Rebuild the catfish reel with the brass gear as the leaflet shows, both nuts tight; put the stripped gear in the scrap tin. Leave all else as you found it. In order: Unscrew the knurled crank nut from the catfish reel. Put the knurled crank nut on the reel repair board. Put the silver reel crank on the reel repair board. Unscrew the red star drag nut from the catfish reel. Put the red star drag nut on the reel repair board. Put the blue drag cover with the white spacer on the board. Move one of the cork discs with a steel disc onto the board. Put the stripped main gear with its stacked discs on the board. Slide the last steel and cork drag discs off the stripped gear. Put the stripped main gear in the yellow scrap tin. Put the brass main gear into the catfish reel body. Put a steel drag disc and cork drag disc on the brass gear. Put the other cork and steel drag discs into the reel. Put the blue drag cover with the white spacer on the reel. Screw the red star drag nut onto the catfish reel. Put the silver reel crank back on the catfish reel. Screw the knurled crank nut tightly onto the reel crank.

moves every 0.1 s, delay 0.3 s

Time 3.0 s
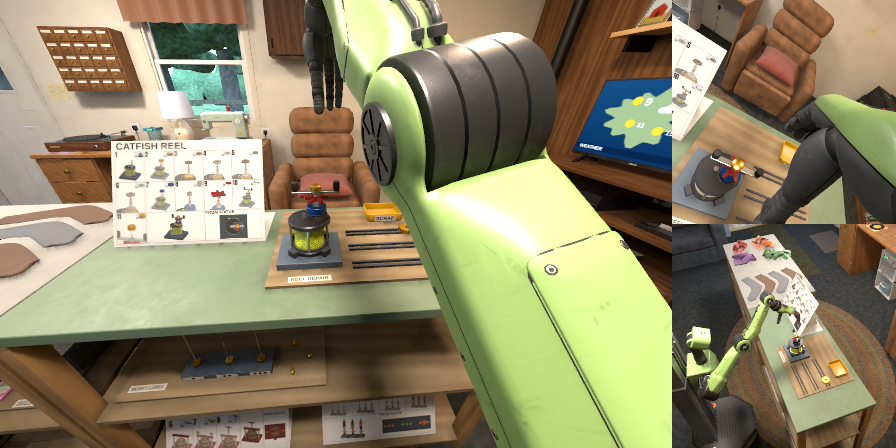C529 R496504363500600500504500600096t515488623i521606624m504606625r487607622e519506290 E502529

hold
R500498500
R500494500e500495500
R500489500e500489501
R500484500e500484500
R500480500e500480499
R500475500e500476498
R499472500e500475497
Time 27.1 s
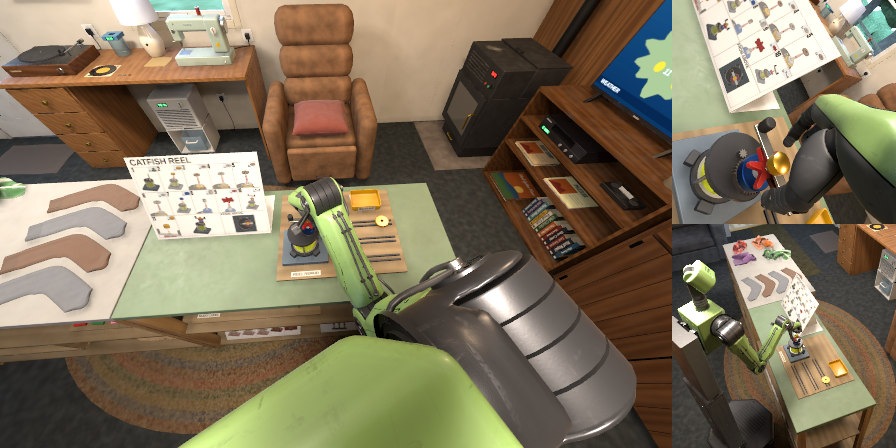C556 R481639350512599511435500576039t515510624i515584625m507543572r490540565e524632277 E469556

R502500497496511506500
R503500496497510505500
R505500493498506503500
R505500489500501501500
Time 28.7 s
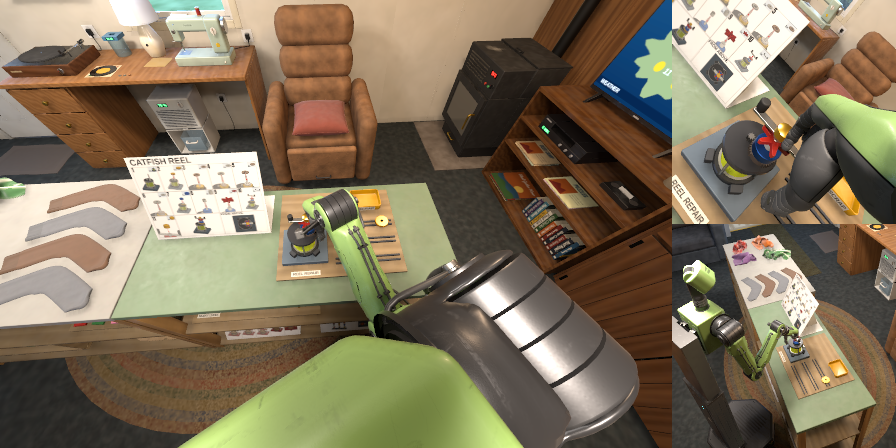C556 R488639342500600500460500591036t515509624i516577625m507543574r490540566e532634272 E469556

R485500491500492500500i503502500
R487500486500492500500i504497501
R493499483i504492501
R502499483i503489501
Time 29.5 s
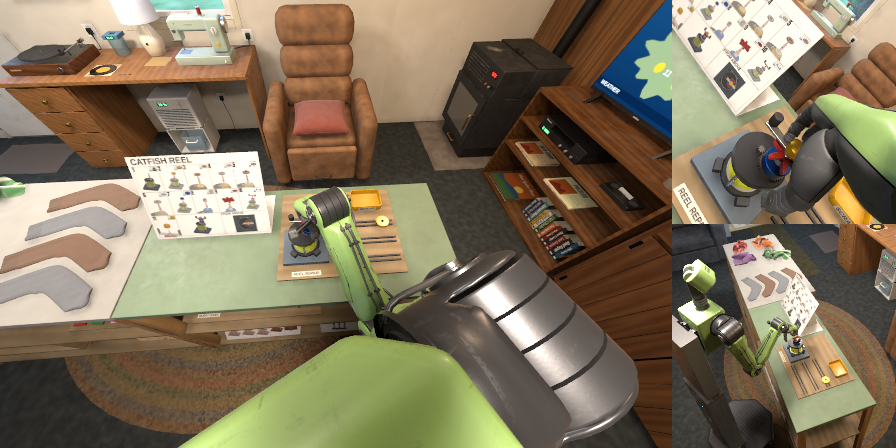C556 R483639341500600500451500587042t515509624i517588625m507543574r490540566e528634271 E469556

R505501516499506500500i498504500
R495500516499502499500i498505500
R488500509500497499500i498507500
R484500499501493500500i499508500
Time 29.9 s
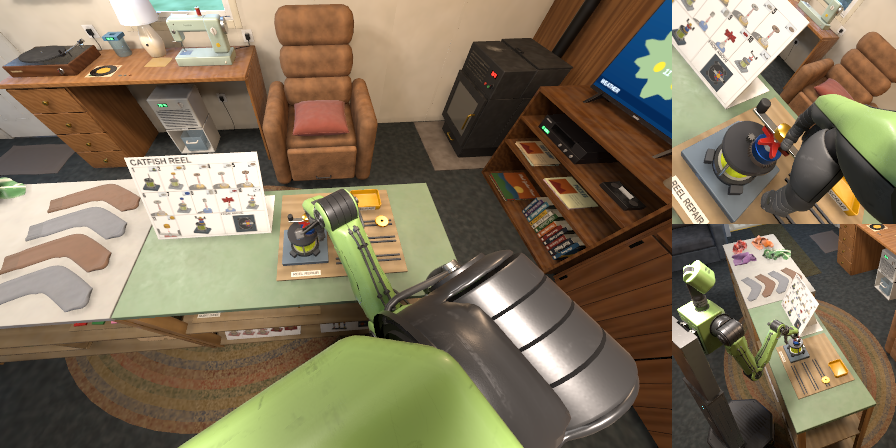C556 R488639342500600500460499591036t515509624i516577625m507543574r490540566e533634272 E469556

R484500491501492500500i501507500
R485500486500492500500i503500500
R490499488i504494501
Ri504490501
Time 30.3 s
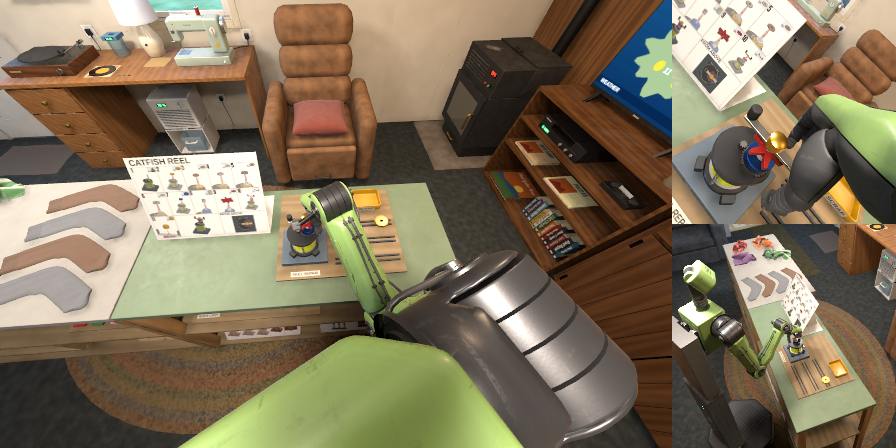C556 R485639346500600500458500591041t515509624i512586625m507543574r490540566e529633275 E469556

Ri502491501
Ri500492500
R501501498i499492500
R503500493
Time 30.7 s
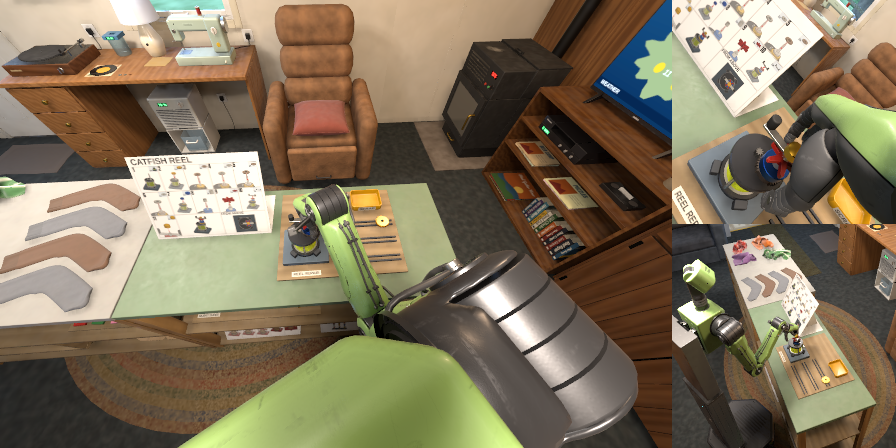C556 R482639343500600500452500587042t515509624i516589625m507543574r490540566e527633273 E469556

R507500489i498493500
R512500492500502500500i498493500
R516500499500505500500i498496500
R516500506500508500500i498500500
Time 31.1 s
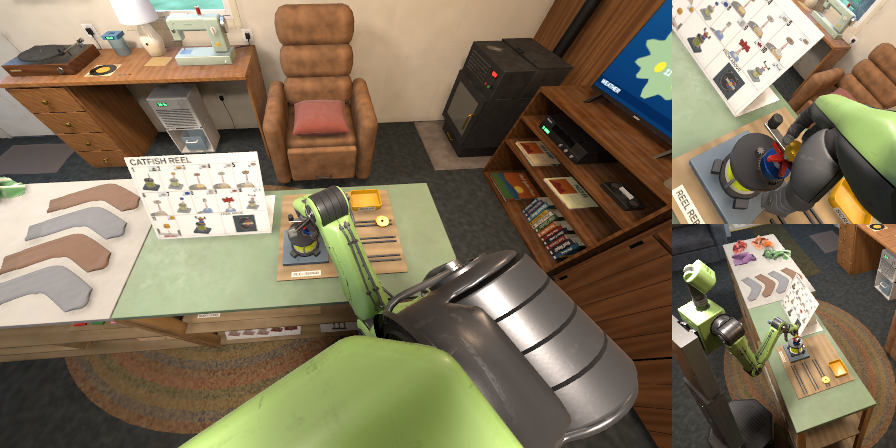C556 R482639341500600500451500587040t515509624i517586625m507543574r490540566e527633271 E469556

R513501512500508500500i498502500
R504501515500505500500i499504500
R495500516i500505500
R488499508500497500500
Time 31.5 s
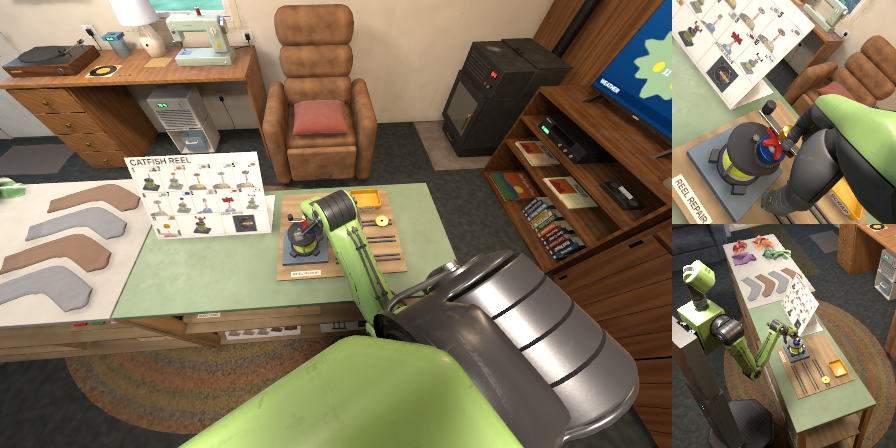C556 R487639341500600500457500590036t515509624i515578625m507543574r490540566e532634271 E469556

R485499498500493500500i501504500
R485499491500492500500i503502500
R487500486500493500500i504496500
R494500483500495500500i504492501
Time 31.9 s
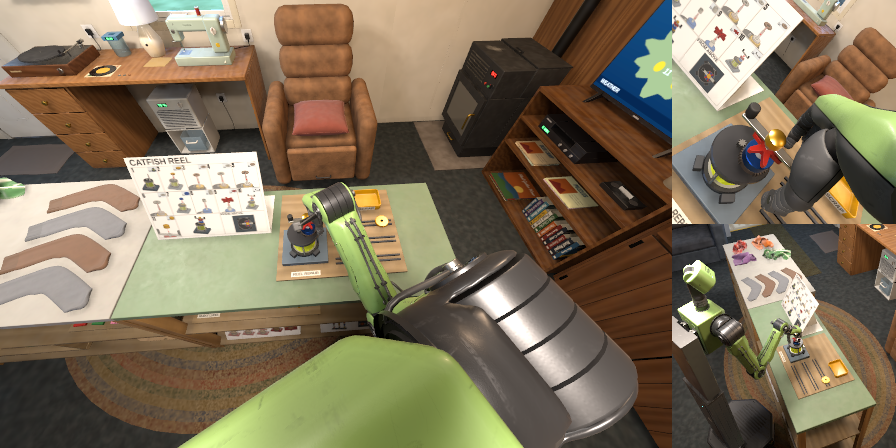C556 R486639346500600500460500592039t515509624i513584625m507543574r490540566e531633275 E469556

R503500484i503489501
R512500490500502500500i501489501
R516500498500505500500i499492500
R516500506500507500500i498496500
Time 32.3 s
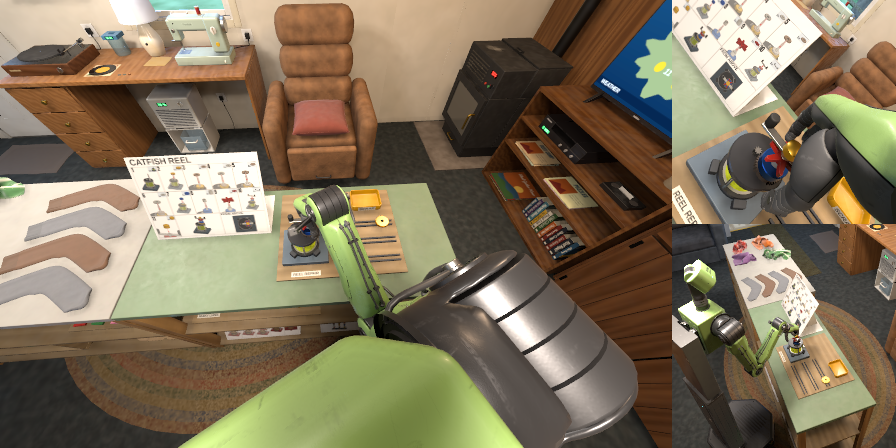C556 R482639342500600500452500587043t515509624i516591625m507543574r490540566e527633272 E469556

R514501512499508500500i498501500
R505501516499506500500i498505500
R495501517i497506500
R488500509500497500500i497509500
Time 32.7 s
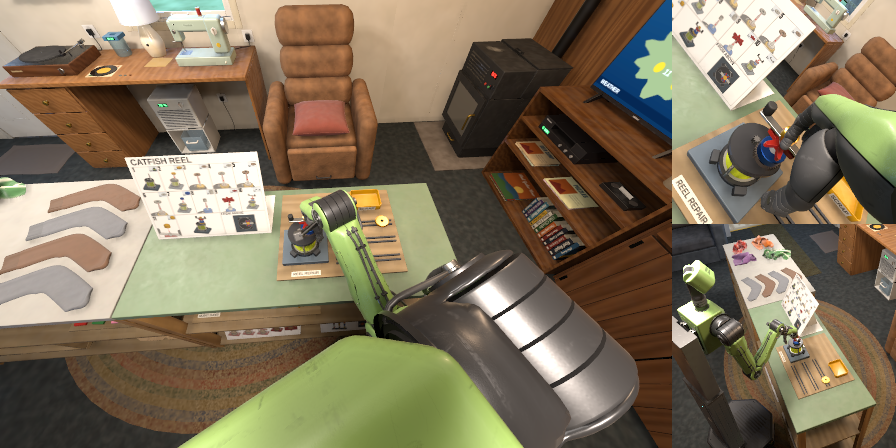C556 R487639341500600500457500590036t515509624i518577625m507543574r490540566e531634271 E469556

R484500499500493500500i499510500
R484500491500492500500i501506500
R486499486500492500500i502499500
R494499483i503494500
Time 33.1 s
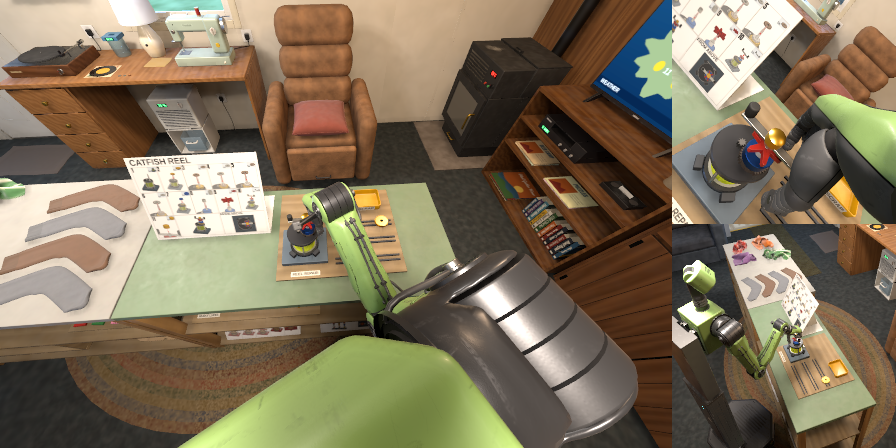C556 R486639346500600499460500592038t515509624i513581625m507543574r490540566e530633275 E469556

R503500484i503491501
R512500490500502500500i502489501
R517500497500505500500i500487501
R518501504500507500500i498488500
